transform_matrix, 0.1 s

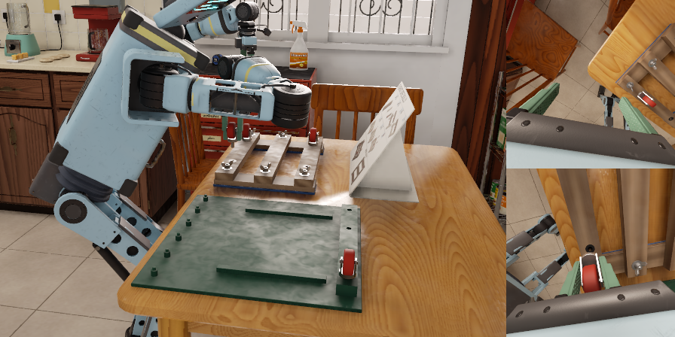R 299 -81 888, 0 0 -100, 92 -40 0, 32. L 449 377 1020, 0 0 -100, 0 -100 0, 110. Base. Camera -22 -1631 1338, 23 92 -33, 97 -24 2
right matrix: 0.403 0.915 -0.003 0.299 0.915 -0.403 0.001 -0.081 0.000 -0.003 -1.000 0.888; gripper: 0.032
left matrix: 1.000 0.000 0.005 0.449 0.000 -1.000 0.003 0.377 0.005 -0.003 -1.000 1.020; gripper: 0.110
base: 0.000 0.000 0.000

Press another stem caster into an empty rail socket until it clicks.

right matrix: 0.403 0.915 -0.003 0.299 0.915 -0.403 0.001 -0.081 0.000 -0.003 -1.000 0.886; gripper: 0.019
